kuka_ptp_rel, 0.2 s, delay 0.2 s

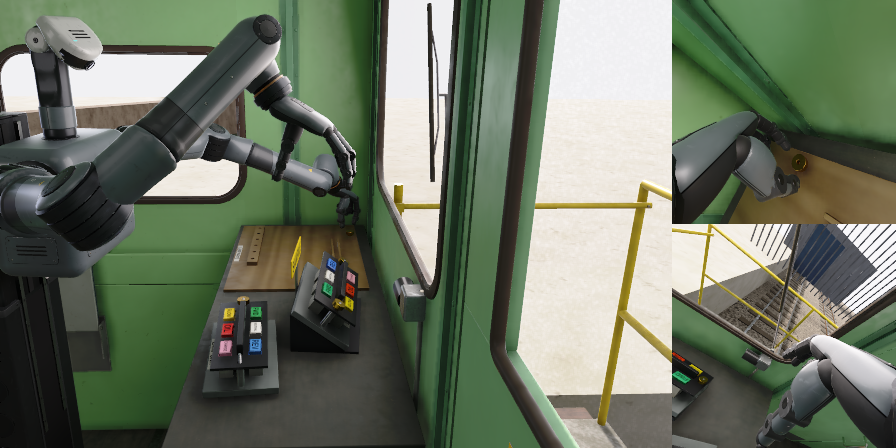R joints 81 65 -35 95 -108 99 -139, 561 -151 414, 0 0 -100, 100 0 0, 96, tips 17 -13 122, 29 106 123, 6 107 125, -18 107 121. L joints 51 79 -75 60 66 -46 69, 591 698 56, -1 0 -100, -54 -84 1, 22, tips 17 -20 123, 26 -73 125, 6 -44 75, -13 -40 67. Torso joints 670. Base. Camera 655 -1095 639, -5 95 -31, 100 6 1

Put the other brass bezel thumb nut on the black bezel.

R: PTP_REL {A1 0.00, A2 0.03, A3 0.03, A4 0.07, A5 0.02, A6 0.03, A7 0.04}
L: PTP_REL {A1 -0.71, A2 -1.21, A3 -0.19, A4 -1.10, A5 -1.37, A6 1.08, A7 1.71}
L: GRIP(22.3)
